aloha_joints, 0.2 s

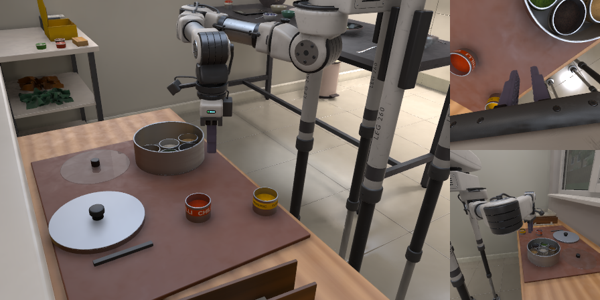R joints 60 93 -83 140 -83 92 -76, 545 55 109, 0 -1 -100, -40 -92 1, 20. Torso joints 631. Base. Camera 857 804 534, -37 -80 -48, -91 41 1
[1.045, 1.629, -1.452, 2.445, -1.445, 1.608, -1.322, 0.19, 0.631, 0.000, 0.000, 0.000]

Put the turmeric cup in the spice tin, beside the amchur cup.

[0.868, 1.650, -1.459, 2.446, -1.434, 1.583, -1.144, 0.19, 0.631, 0.000, 0.000, 0.000]
